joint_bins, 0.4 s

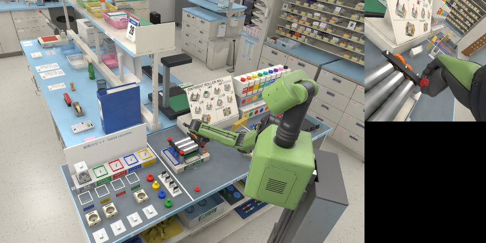R joints 13 37 78 -103 106, 411 -526 138, 3 -1 -100, -46 -89 -1, 18, tips 11 30 124, 24 61 125, 7 65 125, -10 42 56. Torso joints 909. Base. Camera 185 725 1209, 23 -78 -58, -95 -31 5

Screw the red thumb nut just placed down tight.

154 123 93 108 154 7 130 128 129 128 128 128 128 128 128 128 128 128 128 128 128 128
